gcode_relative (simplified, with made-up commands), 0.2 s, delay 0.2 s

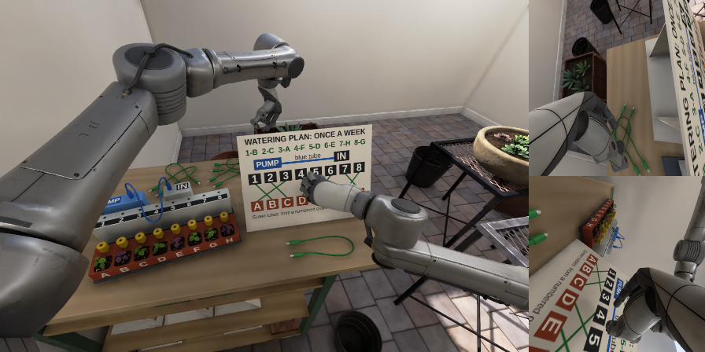R 591 -51 179, 90 23 -36, -19 97 16, 14, tips 15 29 134, 17 72 135, 7 47 80, -11 44 71. L 772 137 225, -38 45 -81, -71 42 57, 12, tips 16 -31 122, 18 -71 124, 7 -47 80, -11 -44 72. Base. Head 10 42. Camera 139 12 599, 73 12 -67, 17 -99 0

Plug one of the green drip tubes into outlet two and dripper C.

T1 G91 G1 X-0.1 Y0.0 Z0.1 A0.0 B0.0 C0.0 S14.0
T2 G91 G1 X0.9 Y27.9 Z-14.3 A-5.5 B0.5 C2.9 S11.9
M100 (base) 0.0 0.0 0.1
